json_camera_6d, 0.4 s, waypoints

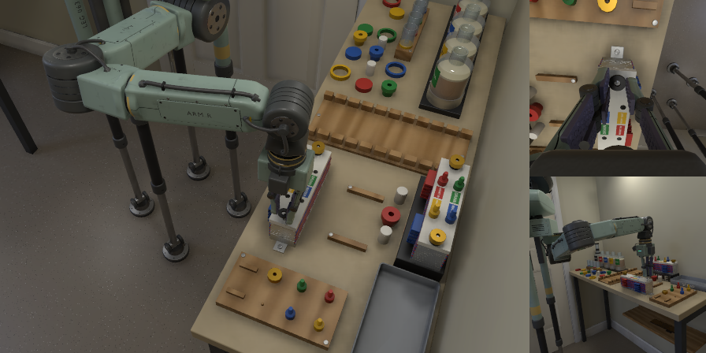R 36 57 943, 0 63 78, -94 -26 21, 20. Base. Camera 889, -1 -62 -78
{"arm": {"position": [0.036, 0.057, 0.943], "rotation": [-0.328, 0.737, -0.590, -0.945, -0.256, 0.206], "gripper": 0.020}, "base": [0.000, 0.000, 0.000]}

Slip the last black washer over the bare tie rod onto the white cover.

{"arm": {"position": [0.038, 0.062, 0.955], "rotation": [-0.329, 0.741, -0.586, -0.944, -0.255, 0.207], "gripper": 0.000}, "base": [0.000, 0.000, 0.000]}
